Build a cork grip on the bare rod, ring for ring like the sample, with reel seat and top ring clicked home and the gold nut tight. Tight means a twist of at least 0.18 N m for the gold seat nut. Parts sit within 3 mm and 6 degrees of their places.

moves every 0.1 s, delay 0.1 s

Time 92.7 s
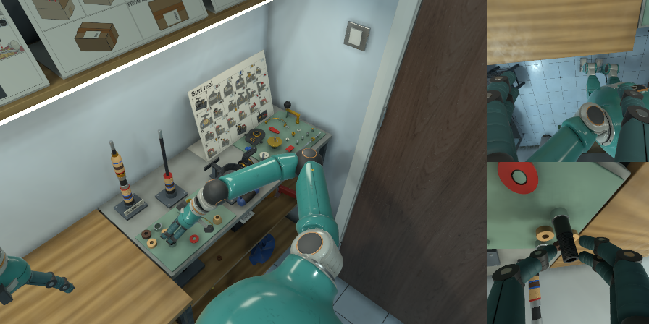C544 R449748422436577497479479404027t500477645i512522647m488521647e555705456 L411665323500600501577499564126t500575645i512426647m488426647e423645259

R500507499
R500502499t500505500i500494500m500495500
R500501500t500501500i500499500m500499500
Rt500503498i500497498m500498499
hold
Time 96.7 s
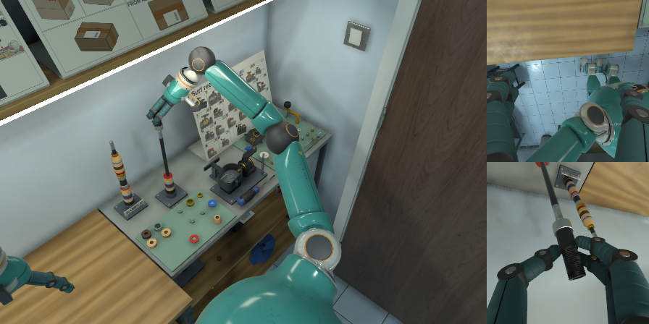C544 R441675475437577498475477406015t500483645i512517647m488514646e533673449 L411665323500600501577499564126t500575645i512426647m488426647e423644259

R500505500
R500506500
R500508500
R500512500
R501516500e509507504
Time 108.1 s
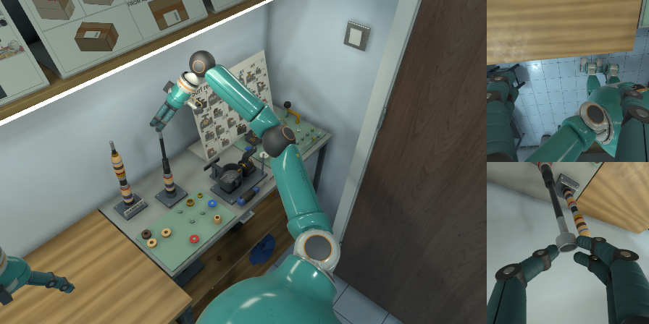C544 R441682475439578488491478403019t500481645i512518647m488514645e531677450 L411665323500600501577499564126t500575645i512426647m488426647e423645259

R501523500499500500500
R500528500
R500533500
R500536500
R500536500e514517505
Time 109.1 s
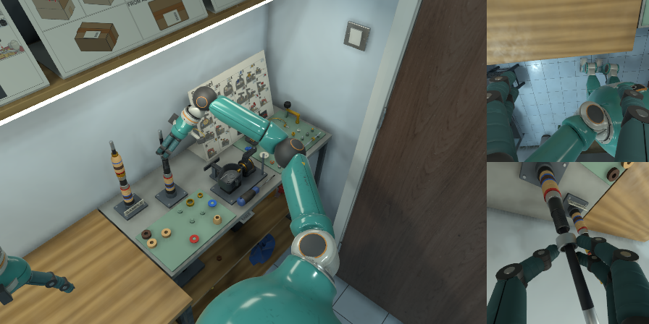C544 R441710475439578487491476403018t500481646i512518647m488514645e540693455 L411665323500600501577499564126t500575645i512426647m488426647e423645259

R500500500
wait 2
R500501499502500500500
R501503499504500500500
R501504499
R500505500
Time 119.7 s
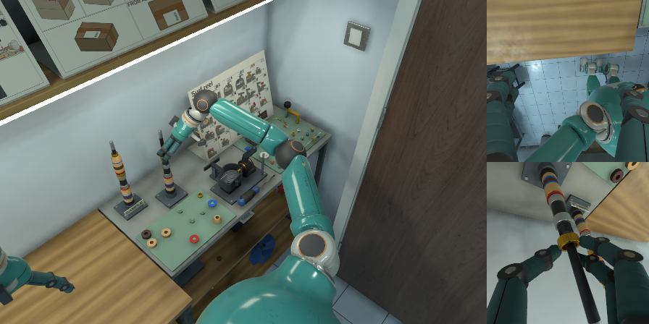C544 R441713476438578488491477403016t500483645i512522646m488511644e541695455 L411665323500600501577499564126t500575645i512426647m488426647e423645259

R500505500
R500505500
R500504500
R500505500
R500505500
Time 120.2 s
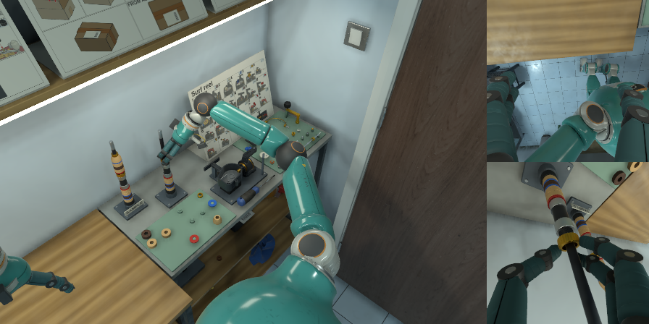C544 R441715475438578488491477403016t500483645i512522646m488511644e542696455 L411665323500600501577499564126t500575645i512426647m488426647e423645259

R501505500
hold
hold
R500501500500506499500t500508498i500486496m500499500
R500501499501513499500t500509498i500485495m500498500
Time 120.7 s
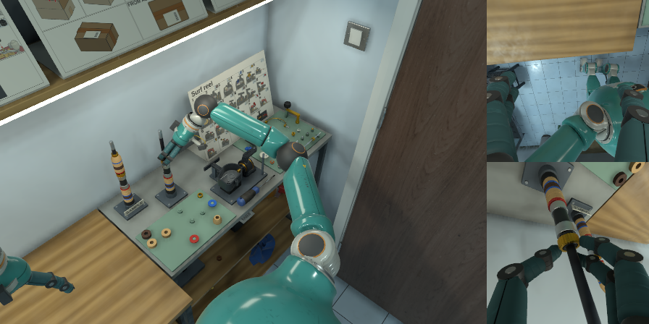C544 R441717475438578488490477403016t500483645i512522646m488511644e542697456 L411665323500600501577499564126t500575645i512426647m488426647e423645259

R501501499501522499500
R500502499501529498500t500509497
R500502498502534498500t500508497i500487496
R500502498502538499500t500505498i500489496m500502500
R499502498501539499500t500504499i500490497m500503501e485487498
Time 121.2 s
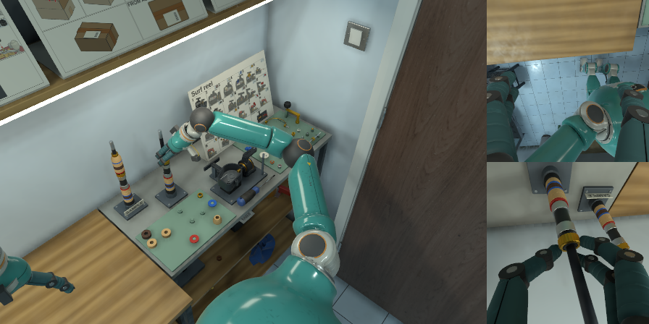C544 R442717475443579521443481420015t500484645i512522646m488509644e547694455 L411665323500600501577499564126t500575645i512426647m488426647e423645259

R498501498501539499500t500503499i500491498m500503501
R498501498502540499500t500505498i500489497
R498501498502540499500t500507498i500488497m500499500
R498501499501540499500i500489497m500499500
R498501499501539499500t500508497i500489497
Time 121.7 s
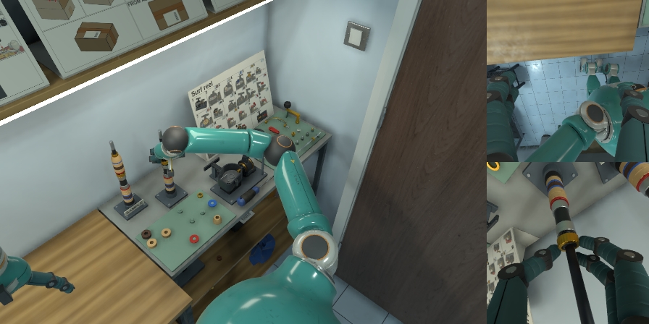C544 R442717475473579556404482479017t500482646i512521646m488512645e532688453 L411665323500600501577499564126t500575645i512426647m488426647e423645259

R498501499502537499500e456493484
R498502499502533500500i500491498e462486481 Le499499499
R499501499501525500500t500507498m500501500e472483483
R499501500501515500500t500505498i500493498
R499501501500504500500t500502499i500497499m500501500e495495496
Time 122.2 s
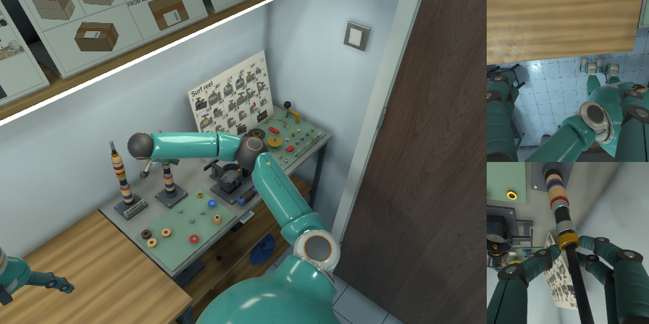C544 R442717474509578562408482535017t500482646i512521646m488511645e512683444 L411666323500600501577499564126t500575645i512426647m488426647e423645259

R500501501500495500500t500499500i500501500e506495502
R501501501500481500500t500498500i500502500m500502500
R502501501500467500500t500497500i500503500m500503500
R502500502499456500500t500496500i500504500m500505500
R502501502499450500500t500495499i500505500m500508501
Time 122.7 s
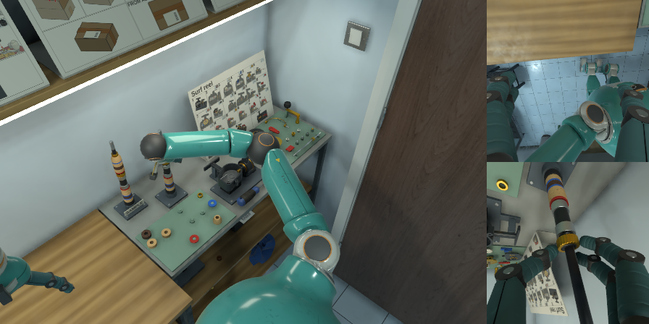C544 R442717474487577562402482502023t500479646i512523646m488514645e520681447 L411665323500600501577499564126t500575645i512426647m488426647e423645259

R502500502499450500500i500503500m500508501e557507513
R502500502500452500500t500498500i500499501e550504507
R501500502500454500500i500497500m500504501
R500501503499458500500
R500500503499460501500i500498500m500502501
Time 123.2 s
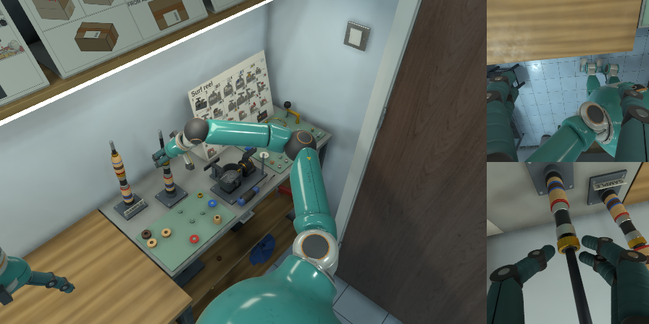C544 R442718474444578529437483424032t500475646i512525647m488522646e547685454 L411665323500600501577499564126t500575645i512426647m488426647e423645259

R500500502499461501500
R499500502500461500500
R498500502500461500500e473523502
R498501501500464500500e464523500
R499503501500468500500t500505500i500496500m500496500
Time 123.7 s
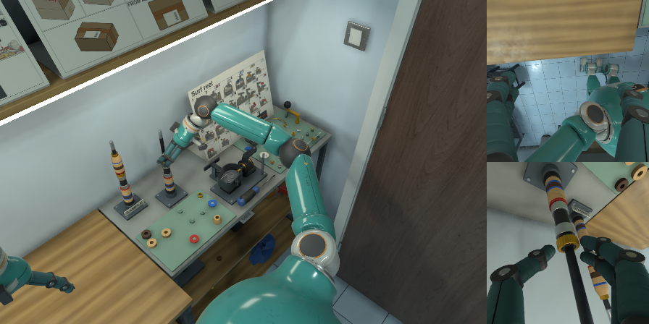C544 R441717475439578484504482402032t500475646i512524647m488524647e544694455 L411665323500600501577499564126t500575645i512426647m488426647e423645259

R499500500500477500500i500495500m500495500
R500500499500489500500t500505500i500495500m500495500
R500500500501503500500t500501500i500499500m500499500
R501500500501515500500t500506498i500497499m500497499
R502500499501526500500t500510496i500494498m500494498
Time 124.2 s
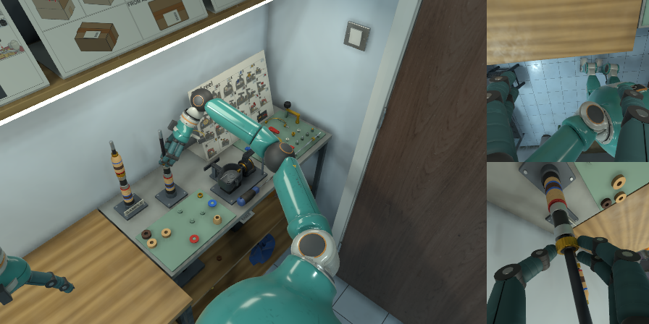C544 R441718475444578471524482405024t500478646i512520647m488519647e533697454 L411665323500600501577499564126t500575645i512426647m488426647e423645259

R501500499500535500500t500513495i500491497m500492497
R501500498500539500500i500491497
R501499498500540500500t500512496i500488496m500495498e521485499
R500499498500540500500m500497499
R500499497500541500500e492492499
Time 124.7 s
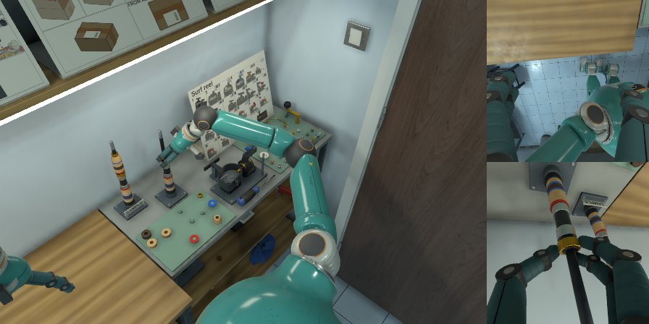C544 R442718475439578513459483410017t500482645i512520646m488511644e548694456 L411665323500600501577499564126t500575645i512426647m488426647e423645259

R500499497500543500500i500487496m500498500
R499499498500546500500
R498499498501547500500
R498499498501548500500
R498499499500547500500
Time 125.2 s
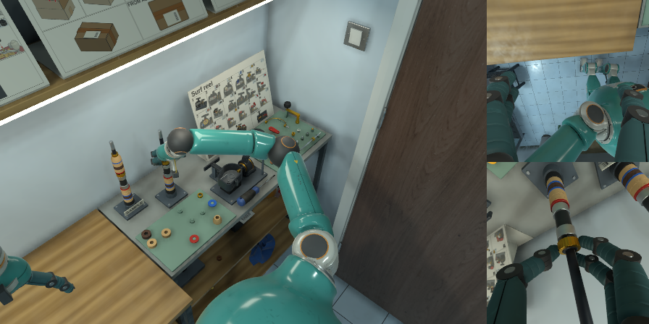C544 R442718474469578555406483470016t500482645i512520646m488510644e535690454 L411665323500600501577499564126t500575645i512426647m488426647e423645259

R498499499500544500500e448489481
R498499499501537500500e457482479 Le500500499
R499499500501527500500e470483482
R500498500500517500500
hold
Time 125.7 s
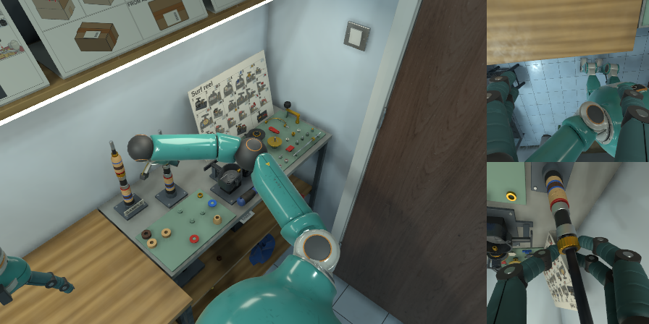C544 R442718474509577563408482535016t500482645i512520646m488510644e512684444 L411665323500600501577499564126t500575645i512426647m488426647e423645259

hold
hold
R501498501500497500500t500507498i500492498
R501498501500492500500t500501500i500499500e509494504
R502498501500480500500t500499500i500501500m500501500
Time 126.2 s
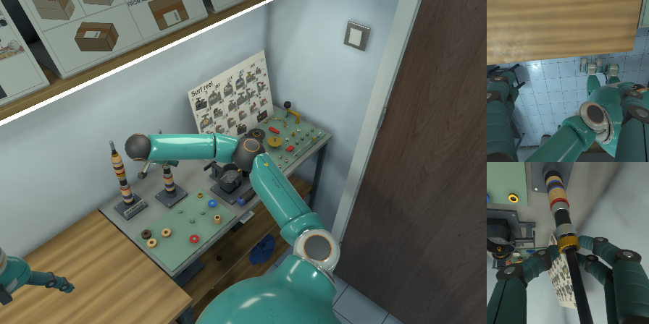C544 R442718474509578562408482535017t500481645i512520647m488510644e510683443 L411665323500600501577499564126t500575645i512426647m488426647e423645259

R502499502499467500500t500498500i500502500m500503500
R502501502499457500500t500497499i500503499m500505500
R502502502499450500500t500496499i500503499m500505500
R502501501499449500500t500497500e556508513
R502501501499451500500t500498500i500501500m500507501
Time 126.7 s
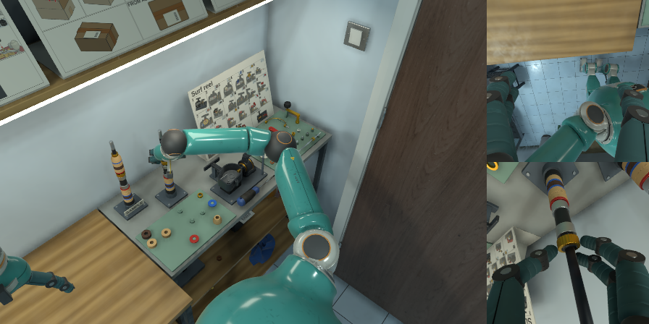C544 R442718475465578553408483465025t500477645i512524646m488514644e532684452 L411665323500600501577499564126t500575645i512426647m488426647e423645259

R501500502499455500500i500499500m500507502
R500500503499458500500t500499500m500507502
R500500502500460501500m500505502
R500501502500461501500
R499500502500460500500m500502501e486518502
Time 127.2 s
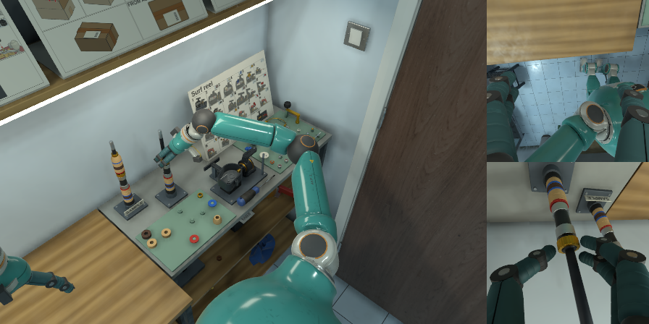C544 R442717475438578511462483409030t500476645i512524646m488522646e549690455 L411665323500600501577499564126t500575645i512426647m488426647e423645259

R498500501500460500500e473522501
R499502501500463500500
R499502501500468500500t500504500i500496500m500495500
R499499500500479500500
R499500499500491500500m500495500
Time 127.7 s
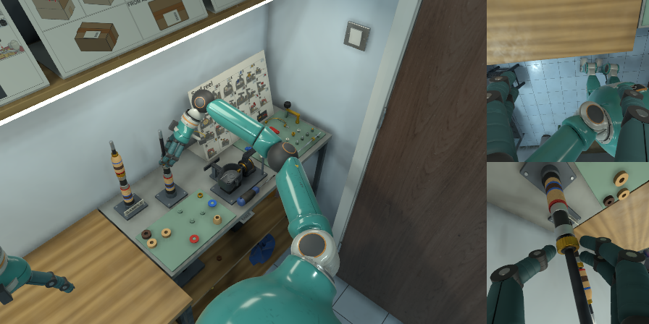C544 R441718475444577470526482405028t500477645i512522646m488522647e535697455 L411665323500600501577499564126t500575645i512426647m488426647e423645259

R500500500501504500500t500499500i500496500m500496500
R501500500501515500500t500501500i500500501m500499500
R502500499501527500500t500506498i500497499m500496498
R501500499500536500500t500511496i500493497m500493497
R501500499500539500500t500512496i500491497m500492497
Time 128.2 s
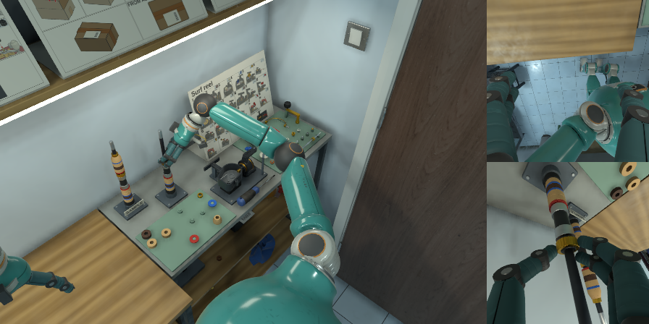C544 R441718475439578486501483401022t500479645i512520646m488516646e540697455 L411665323500600501577499564126t500575645i512426647m488426647e423645259

R501499498500540500500t500508498i500493498m500496499
R500499497500541500500i500492498
R499499497500541500500t500508497i500490497m500499500
R499499498500543501500t500510496i500489496m500497499
R499499498500546501500
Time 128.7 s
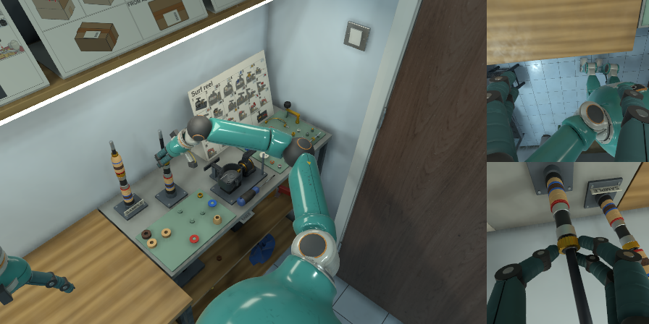C544 R442718474446578532433483428018t500481645i512520646m488511644e547693455 L411665323500600501577499564126t500575645i512426647m488426647e423645259

R498499498500548500500t500511496i500488496m500497499
R498499499500549500500
R498499499500547500500i500488497
R498499499500544500500e449490481
R498499500501536499500e458483480
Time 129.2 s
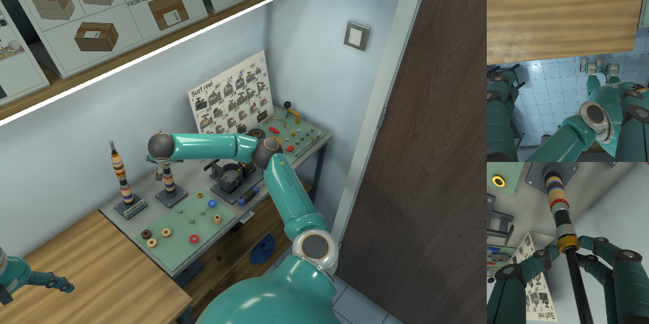C544 R442718474490578562402482506016t500481644i512520646m488509644e523689450 L411665323500600501577500564126t500575645i512426647m488426647e423645259

R499499500501526499500e471483482 Le499499499
R500498500500514500500t500506498i500493498m500499500
R501498501500503500500t500501500i500499500m500499500
R501499501500490500500t500499500i500502500m500501500e514497506
R502499502499475500500t500498500i500503500m500503500
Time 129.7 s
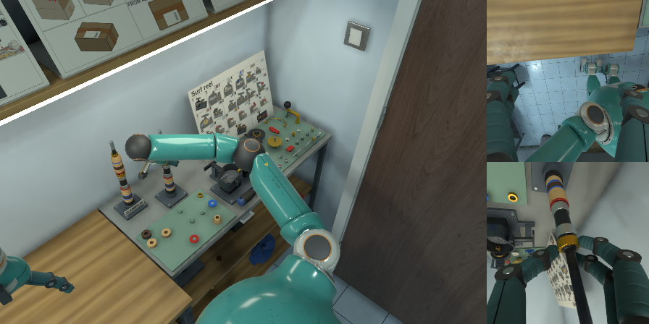C544 R442718474508577563408482534018t500480645i512521647m488509644e510683443 L410665323500600501577499564126t500575645i512426647m488426647e423645259

R503500502499463500500t500497499i500504499m500505500
R503502502499454500500i500503500
R502502502499449500500i500501500m500504500e561505516
R502501501499450500500t500499500m500507501
R501500501499452500500t500499501m500508502
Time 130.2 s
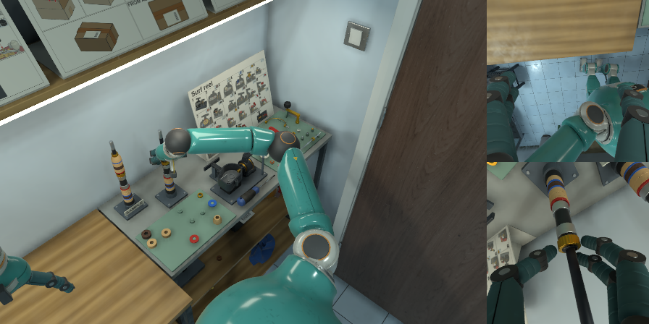C544 R442718475462578550411483458025t500477644i512524646m488514644e535684453 L411665323500600501577499564126t500575645i512426647m488426647e423645259

R500500502499456500500t500498501m500508502
R500500503499460500500
R500500503499461501500m500503501
R500501502500460501500
R499500502500460500500e483518501
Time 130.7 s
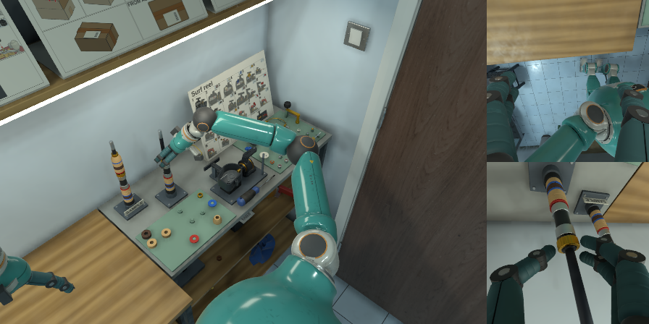C544 R442718475437578507468482407031t500475645i512524646m488523646e549690455 L411665323500600501577499564126t500575645i512426647m488426647e423645259

R498500501500461500500e469521500
R498502501500464500500
R499503501500472500500t500504500i500495500m500496500
R500498500500483501500
R500500499500492500500t500504500i500495500m500495500
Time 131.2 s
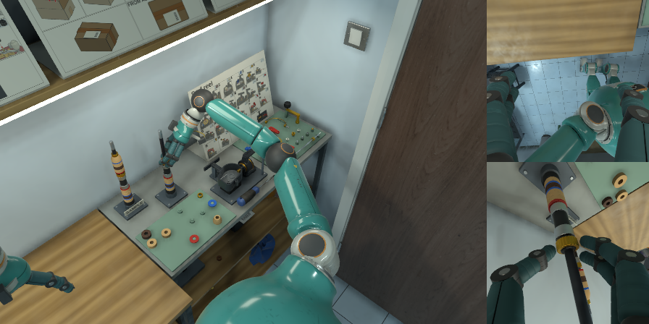C544 R441718474445577469528482406028t500477645i512522647m488522646e534697454 L411665323500600501577499564126t500575645i512426647m488426647e423645259

Rt500499500i500499500m500499500
R500500500t500503499i500499499m500499499
Rt500507498i500496499m500497499
Rt500506498i500497499m500498499
R500500500501504500500t500506498i500497499m500498499
R500501500501511500500t500507498i500496499m500498499
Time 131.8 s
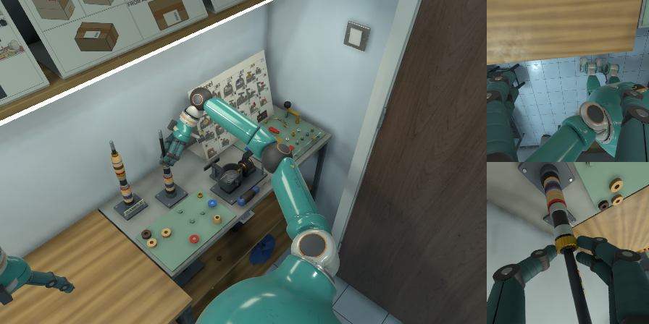C544 R441718474446577466532482407023t500479645i512519646m488518646e531697454 L411665323500600501577499564126t500575645i512426647m488426647e423645259

R501501500500521500500m500498500
R502501500500531500500t500504499m500499500
R502501499500537500500t500504499
R501500498500540500500t500505499i500493498m500499500
R501500498500540500500t500506498i500492497m500498499
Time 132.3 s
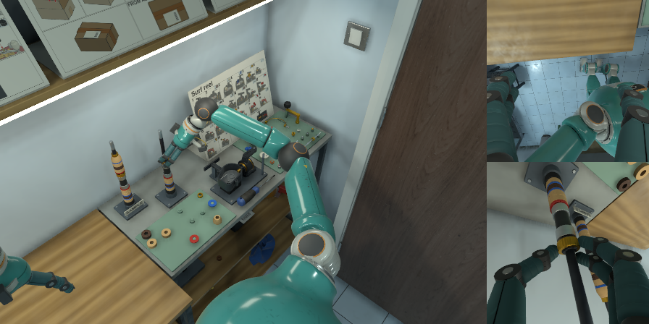C544 R441718475437578494488483402021t500480645i512520646m488516645e545697456 L411665323500600501577499564126t500575645i512426647m488426647e423645259

R500500498500541500500t500507497i500490497m500497499
R499500499500542500500t500509497i500489497m500496499
R499500498500544500500t500509497i500488497m500496499
R499500498500547500500t500510497i500487496
R498500499500548500500m500497500
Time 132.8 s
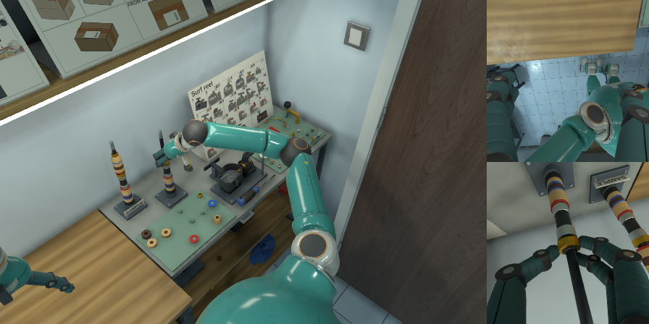C544 R442718474452578540422483439018t500482645i512520646m488512644e542692455 L411665323500600501577499564126t500575645i512426647m488426647e423645259

R498500499500548500500i500486496
R498499499501546500500m500498500
R498500500501542500500e452486480
R499500500500532500500e465482482
R500499500500521500500t500509497i500489497e478485486 Le499500499
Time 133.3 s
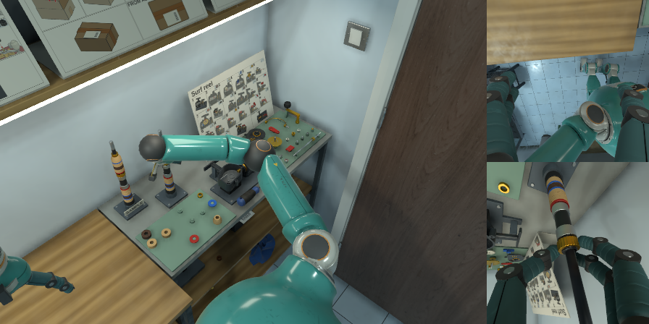C544 R442718474499578563403483520016t500481645i512520646m488510644e515687447 L411665323500600501577500564126t500575645i512426647m488426647e423645259

R500499501t500504499i500495499
R501499501500498500500t500499500i500500499m500501500e504492500
R502499502500483500500t500498500i500502500m500502500e524489509
R502500502500469500500t500497500i500503500m500504501
R502502501499458500500t500496500i500504500m500505501
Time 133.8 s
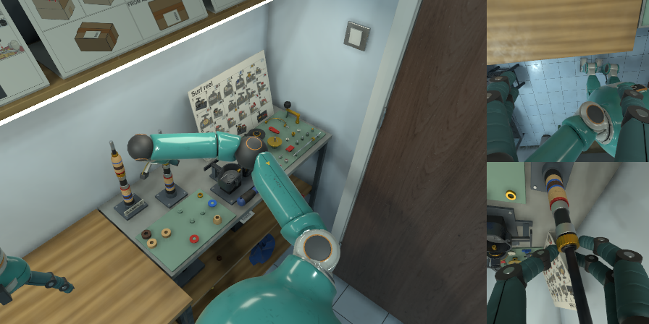C544 R442718474504577563405483527019t500480645i512522646m488510644e514681445 L410665323500600501577499564126t500575645i512426647m488426647e423645259

R502502502498450500500m500504500
R502500502499449500500t500498500
R502500502499451501500i500499500m500507501
R501500502499454501500t500499500m500508502
R500500502499457500500
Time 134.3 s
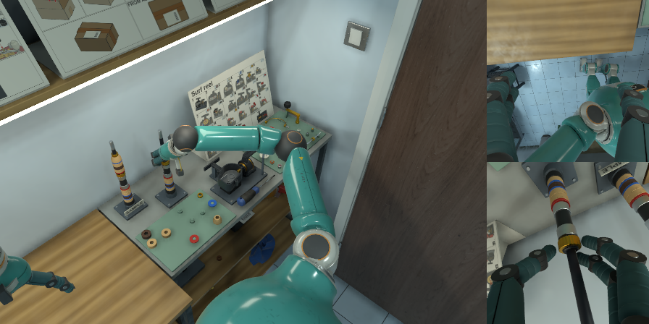C544 R442718475454578543418483445027t500476645i512525647m488516644e542685454 L411665323500600501577499564126t500575645i512426647m488426647e423645259

R500500502499459500500m500505501
R500500502500460501500
R499500502500460501500
R498500501500460500500e473523502
R499500501500463500500e464523500
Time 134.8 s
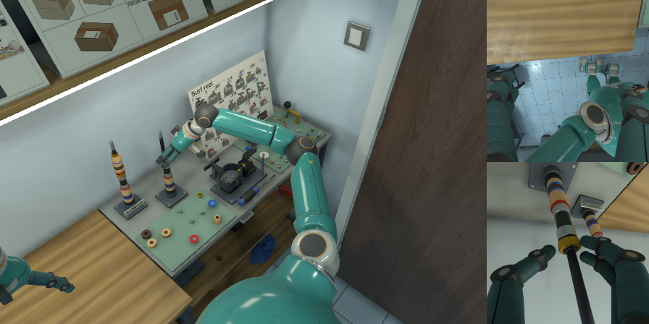C544 R442718475437578498481482403031t500475645i512524646m488523646e548692455 L411665323500600501577499564126t500575645i512426647m488426647e423645259

R499502501500467500500t500503500i500497500m500497500
R499500500500477500500t500505500i500495500m500496500
R500500499500488500500m500496500
R500500500501501500500t500505500i500495500m500496500
R500500500501513500500t500502499i500499500m500499500
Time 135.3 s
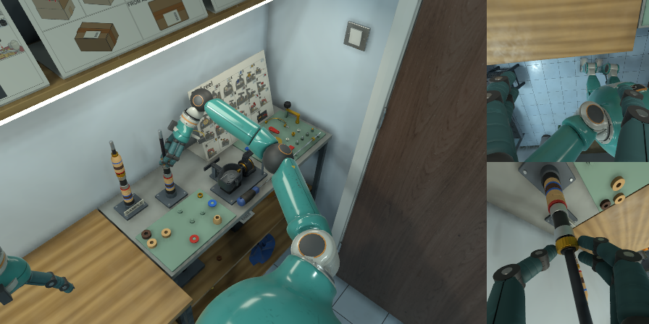C544 R441718474446577467530482406025t500478646i512520647m488520646e532698454 L411665323500600501577499564126t500575645i512426647m488426647e423645259

R501500500501525500500t500507498i500495499m500497499
R502500499500535500500t500511496i500491497m500494498
R502500498500540500500t500512495i500489496m500492497
R501500498500541500500t500512496i500487496m500492498e520486500
R500500498500541500500
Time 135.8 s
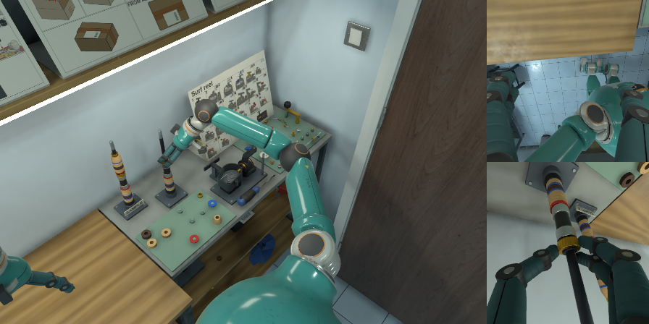C544 R442718475437578498481483403019t500482645i512520647m488514645e546698456 L411665323500600501577499564126t500575645i512426647m488426647e423645259

R500500498500542500500i500486495m500497499e494492499
R499500498500543500500m500499500
R499500498500546500500
R499499498500548500500
R498499499501548500500
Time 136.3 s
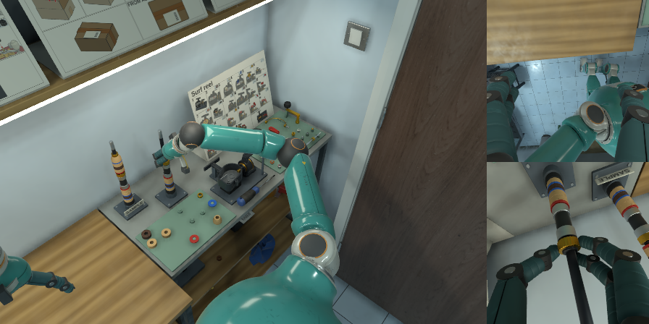C544 R442719474455578544417483447017t500482645i512520647m488512644e540692455 L411665323500600501577499564126t500575645i512426647m488426647e423645259

R498499499501547500500
R498499499501544500500e448491481
R498499500500537500500e458484480
R499499500500526500500e471484484
R500499500501516500500e483488489
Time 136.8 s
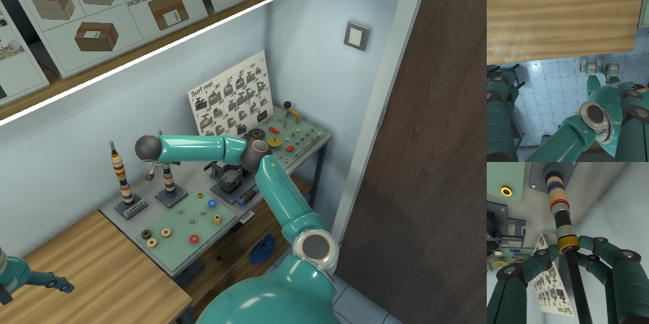C544 R442719474503578563405483525017t500482645i512520646m488512644e514687446 L411665323500600501577499564126t500575645i512426647m488426647e423645259

hold
R501499501500502501500
Rm500498499
hold
R500499501500498500500t500507498i500492498m500499500
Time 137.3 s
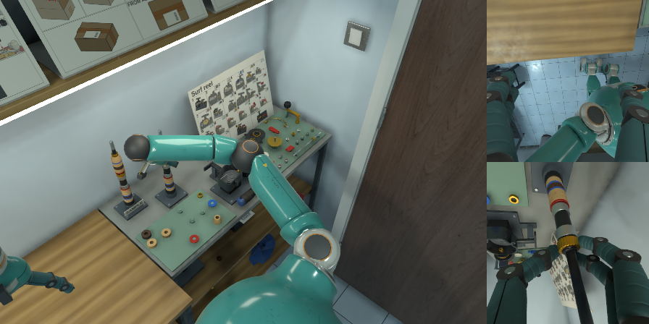C544 R442719474511577562410482539017t500482645i512520646m488511644e509684443 L411665323500600501577499564126t500575645i512426647m488426647e423645259

R500498501500496500500t500501500i500499500m500500501e505495502 Le500501500
R501498501500489500500t500499500i500501500m500502500e515489505
R502499502499476500500t500498500i500503500m500503500
R502500501499463500500t500497500i500504500m500505500
R502501501499454500500t500496499m500505500
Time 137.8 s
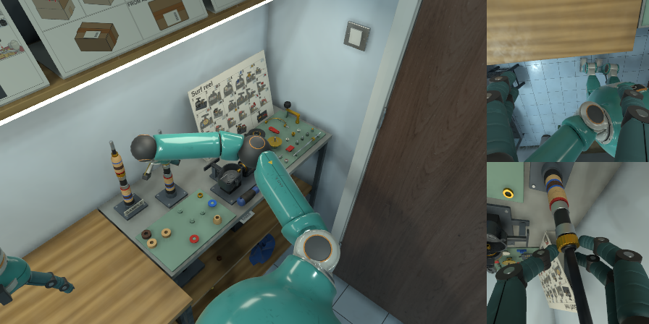C544 R442718474500577563404482521021t500480646i512522647m488512644e516682446 L410666323500600501577499564126t500575645i512426647m488426647e423645259

R502502502499449500500m500505501
R502501502499449500500i500500499m500506502
R501500502499452500500t500499500m500506501
R500500502499456500500m500505501
R500501503499459500500
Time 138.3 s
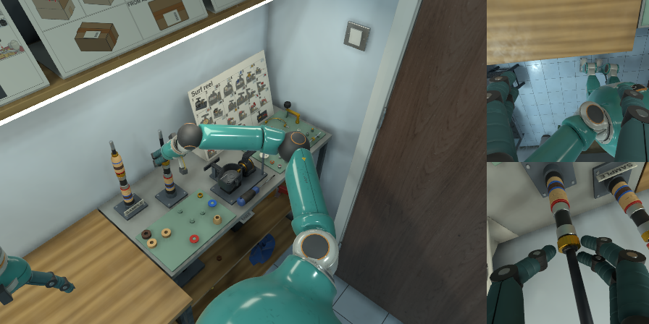C544 R442718474450578539424483437029t500476645i512524646m488520646e544686454 L411665323500600501577499564126t500575645i512426647m488426647e423645259

R500501502500461501500m500502501
R500500502500461501500i500500501
R499500502500460500500
R498500501500461500500e469518501
R499501501500464500500
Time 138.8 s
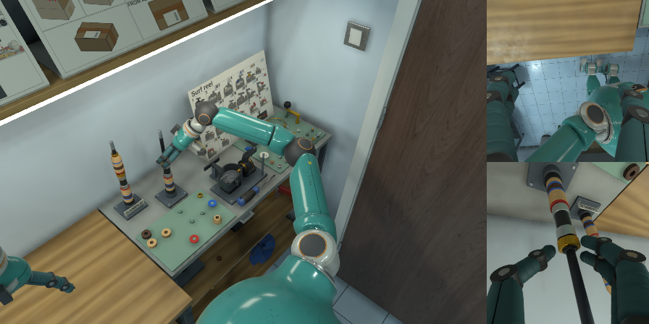C544 R441718475437578494488482402031t500476645i512524647m488524647e546693455 L411665323500600501577499564126t500575645i512426647m488426647e423645259

R499502500500471500500t500504501i500494500m500495500
R499499500500482500500
R500500500501495500500t500505500i500494500m500495500
R501500500501507500500t500502499i500498499m500499499
R501500500500519500500t500506497i500496498m500497498
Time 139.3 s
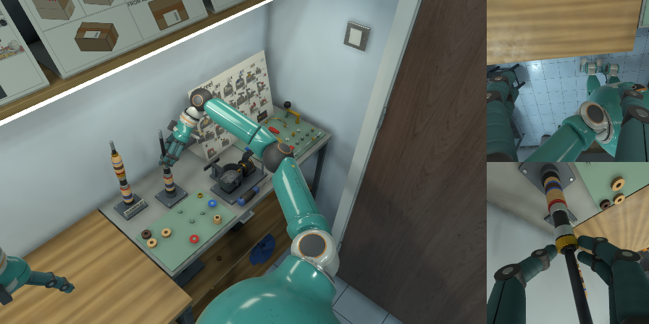C544 R441718474445577468530482406024t500478646i512520647m488519647e532697454 L411665323500600501577499564126t500575645i512426647m488426647e423645259

R501501499500531500500t500511496i500492497m500494498
R501500498501537500500t500512495i500490496m500492497
R501500498500539500500t500511496e527488500
R501499498500540500500i500488497m500495499
R501499498500540500500i500488497
